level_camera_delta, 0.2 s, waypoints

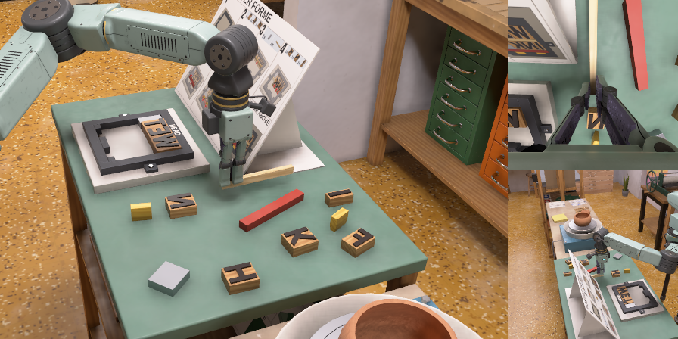R -19 660 980, 0 100 0, 42 0 -91, 9. Base. Camera 713, 2 55 83, 100 -4 0

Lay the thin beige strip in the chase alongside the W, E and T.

R495468493500519500491 B500500500
